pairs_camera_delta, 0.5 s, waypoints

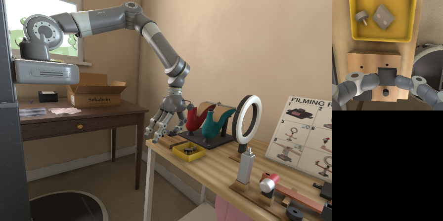R 21 101 721, -8 97 22, -77 7 -63, 24, tips 0 -26 158, 30 106 170, 0 22 160, -30 109 169. Base. Camera 312, 8 -97 -22

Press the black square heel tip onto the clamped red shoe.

position x=+15 y=-104 z=-15 rotation rx=+0.1 ry=+0.0 rz=-0.2 grip=-15 thumb thumb_x=+0 thumb_y=+9 thumb_z=-4 index index_x=+0 index_y=-9 index_z=+5 middle middle_x=+0 middle_y=-14 middle_z=-6 ring ring_x=+0 ring_y=-10 ring_z=+5 | base forward=+0 left=+0 turn_left=+0.0
